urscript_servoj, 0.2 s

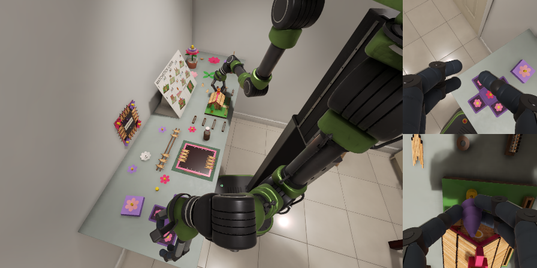R joints 80 5 80 41 -78 100, 228 -624 80, 3 3 -100, -99 10 -2, 14, tips 0 -16 145, 12 14 146, -12 17 146. L joints 33 5 136 40 -104 104, 482 398 421, 43 30 -85, 57 -82 0, 20, tips 0 19 145, 12 -18 147, -12 -18 147. Torso joints 816. Base. Camera 418 459 935, -5 -61 -79, -100 2 5
servoj([1.3978, 0.0904, 1.3962, 0.7206, -1.3540, 1.7449]) # right
rq_move(228) # right
set_thumb([0.000, -0.016, 0.145]) # right
set_index([0.012, 0.014, 0.146]) # right
set_middle([-0.012, 0.017, 0.146]) # right
servoj([0.5687, 0.0848, 2.3818, 0.7011, -1.8160, 1.8134]) # left
rq_move(215) # left
set_thumb([0.000, 0.019, 0.145]) # left
set_index([0.012, -0.018, 0.147]) # left
set_middle([-0.012, -0.018, 0.147]) # left
set_torso([0.816])
set_base([0.000, 0.000, 0.0000])

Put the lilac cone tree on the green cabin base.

servoj([1.4003, 0.0930, 1.3792, 0.7229, -1.3446, 1.7333]) # right
rq_move(255) # right
set_thumb([0.000, -0.009, 0.142]) # right
set_index([0.012, 0.013, 0.146]) # right
set_middle([-0.012, 0.009, 0.144]) # right
set_thumb([0.000, 0.019, 0.146]) # left
